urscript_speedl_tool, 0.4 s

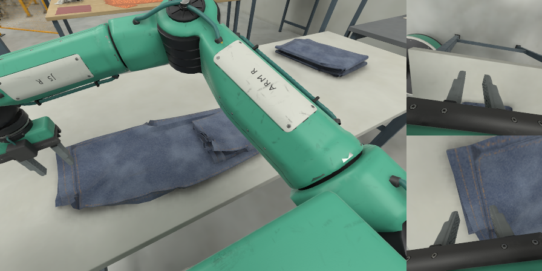R -363 378 265, 7 100 3, 89 -7 45, 52. L -502 306 114, -2 100 4, -44 -5 90, 30. Base. Head -26 46. Camera 1241, 0 72 70, 100 0 0

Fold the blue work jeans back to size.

speedl(in_tool([0.000, -0.010, 0.047, 0.00, 0.00, 0.00]), a=5) # right
rq_move(134) # right
speedl(in_tool([0.000, 0.000, 0.000, 0.00, 0.00, 0.00]), a=5) # left
rq_move(186) # left
set_base([0.000, 0.000, 0.000])
set_head([0.00, 0.00])
